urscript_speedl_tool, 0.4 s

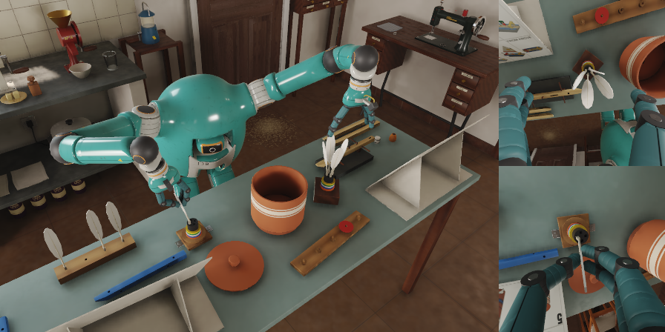R -208 825 817, 25 96 15, 80 -29 52, 0, tips 0 -9 145, 12 6 147, -12 8 147. L 327 689 1019, 0 100 1, -92 0 -40, 126, tips 0 75 145, 12 -74 147, -12 -74 147. Base. Camera 1007, 0 64 77, 100 0 0

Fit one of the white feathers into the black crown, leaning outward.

speedl(in_tool([0.000, 0.000, 0.000, 0.00, 0.00, 0.00]), a=5) # right
rq_move(231) # right
set_thumb([0.000, -0.023, 0.002]) # right
set_index([0.000, 0.024, 0.002]) # right
set_middle([0.000, 0.023, 0.002]) # right
speedl(in_tool([0.000, 0.000, 0.000, 0.00, 0.00, 0.00]), a=5) # left
rq_move(0) # left
set_thumb([0.000, 0.000, 0.000]) # left
set_index([0.000, 0.000, 0.000]) # left
set_middle([0.000, 0.000, 0.000]) # left
set_base([0.000, 0.000, 0.000])
